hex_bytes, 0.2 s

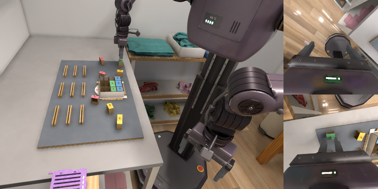R -61 478 966, 0 100 0, 16 0 -99, 24. L 235 453 278, 0 100 0, -74 0 68, 110. Base. Camera 564, 9 62 78, 99 -14 0

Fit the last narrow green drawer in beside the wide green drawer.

80A7FD8927FF80280EC88800800800800800800000800800800
